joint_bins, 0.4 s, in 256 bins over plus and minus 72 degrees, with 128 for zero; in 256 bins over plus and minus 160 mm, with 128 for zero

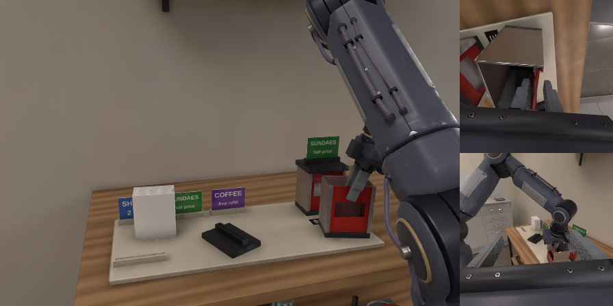R joints 10 1 0 131 75 72 41, 348 -69 347, 22 97 -7, 97 -22 9, 110. L joints -1 42 22 95 -54 73 138, 485 173 125, 1 33 -94, -100 2 0, 23. Torso joints 525. Base. Camera -277 451 442, 96 -1 -28, -1 -100 1

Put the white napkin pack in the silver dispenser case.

128 128 128 128 128 128 128 255 128 123 130 127 131 132 122 146 128 128 128 128
